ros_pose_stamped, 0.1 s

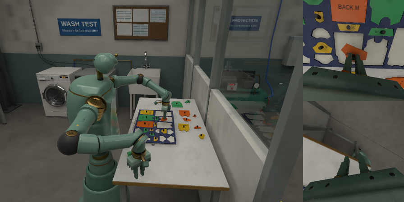R 300 -446 124, 0 0 -100, -83 -56 0, 26. L 519 262 71, -2 1 -100, 30 95 0, 11. Base. Camera 314 -1167 827, 6 92 -39, 100 -6 1
right_pose: {position: {x: 0.2998, y: -0.4459, z: 0.1236}, orientation: {x: 0.885, y: -0.466, z: -0.001, w: 0.000}}
right_gripper: {position: 0.0259}
left_pose: {position: {x: 0.5187, y: 0.2624, z: 0.0711}, orientation: {x: -0.151, y: -0.989, z: -0.003, w: 0.008}}
left_gripper: {position: 0.0109}
base: {forward: 0.0000, left: 0.0000, turn_left: 0.000}

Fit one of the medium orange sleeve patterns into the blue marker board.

right_pose: {position: {x: 0.2995, y: -0.4457, z: 0.1238}, orientation: {x: 0.885, y: -0.466, z: -0.001, w: 0.000}}
left_pose: {position: {x: 0.5395, y: 0.1981, z: 0.0701}, orientation: {x: -0.020, y: -1.000, z: -0.001, w: 0.005}}
left_gripper: {position: 0.0002}
